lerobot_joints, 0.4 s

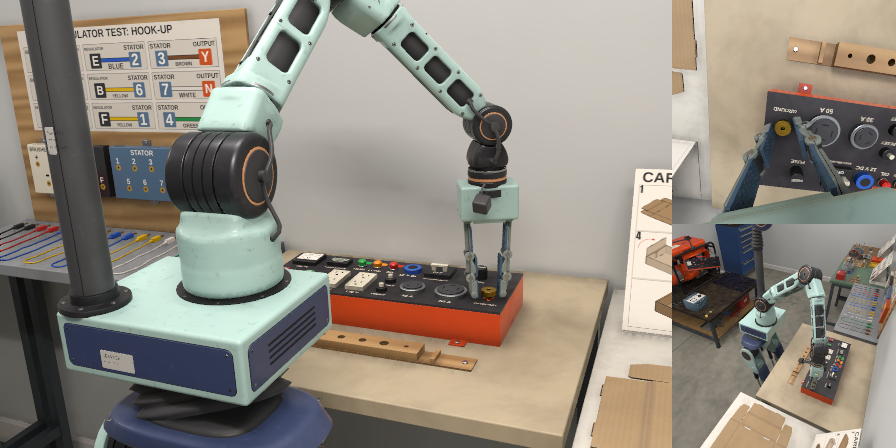R joints 0 45 -37 106 39 43 98, 457 -228 90, 0 0 -100, -39 92 0, 34. Torso joints 419. Base. Camera -700 -516 560, 86 43 -28, 43 -90 -6
{"j1.pos": -0.2, "j2.pos": 44.9, "j3.pos": -37.0, "j4.pos": 105.7, "j5.pos": 38.9, "j6.pos": 42.6, "j7.pos": 98.2, "grip.pos": 25, "t1.pos": 418.5, "forward.pos": 0.0, "left.pos": 0.0, "turn_left.pos": 0.0}

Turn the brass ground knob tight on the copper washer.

{"j1.pos": 9.0, "j2.pos": 41.1, "j3.pos": -24.7, "j4.pos": 105.8, "j5.pos": 26.1, "j6.pos": 38.6, "j7.pos": 54.7, "grip.pos": 25, "t1.pos": 418.4, "forward.pos": -0.1, "left.pos": -0.1, "turn_left.pos": 0.0}
